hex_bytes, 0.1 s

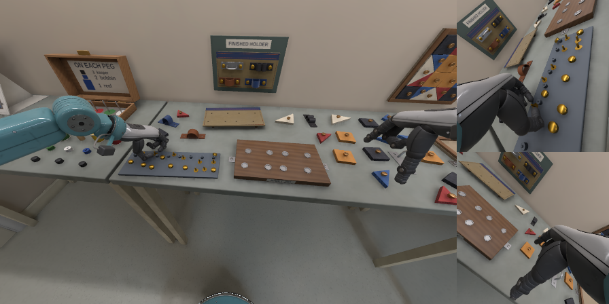R 342 246 229, 0 100 0, 9 0 100, 72, tips 15 -12 123, 16 105 124, 6 44 75. L -244 374 353, 0 100 0, -65 0 -76, 7, tips 17 -31 107, 18 -63 108, 6 -44 74. Base. Head 5 46. Camera 378, 0 72 70, 100 0 0

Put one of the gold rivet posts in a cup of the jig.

8008008008008008004088008008008008008008008008008008007DB800800800EE38008008008008008008008007EC800800800800800
